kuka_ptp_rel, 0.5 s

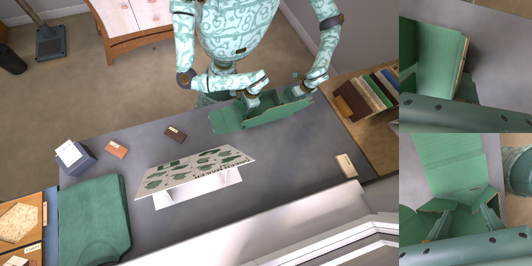R joints 45 20 -63 101 89 -126 25, 397 -71 79, 2 0 -100, -100 9 -2, 61. L joints 43 40 -63 93 83 -99 73, 430 232 18, 0 -1 -100, 7 100 -1, 0. Torso joints 392. Base. Camera 739 -452 872, -34 14 -93, 36 93 0

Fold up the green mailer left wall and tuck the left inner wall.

R: PTP_REL {A1 -0.01, A2 -0.02, A3 0.08, A4 -0.23, A5 -0.07, A6 0.15, A7 -0.29}
R: GRIP(61.4)
L: PTP_REL {A1 -0.21, A2 -1.54, A3 -0.47, A4 -1.23, A5 -1.10, A6 0.46, A7 0.20}
L: GRIP(0.4)
